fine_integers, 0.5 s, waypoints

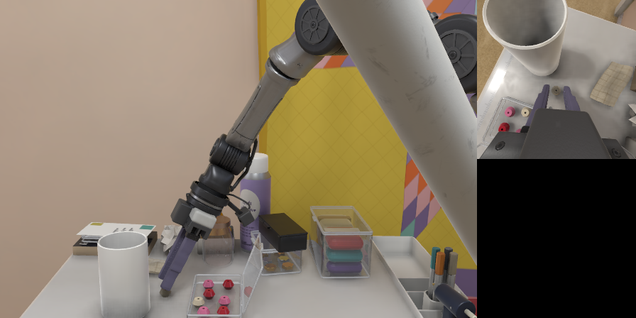R 570 119 33, 20 43 -88, 91 -42 0, 27. Camera -128 531 425, 75 -62 -22, -63 -77 0
56974,11872,3328,-23742,-15160,-5912,2700

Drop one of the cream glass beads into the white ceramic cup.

57139,12166,1608,-23738,-15170,-5927,2700
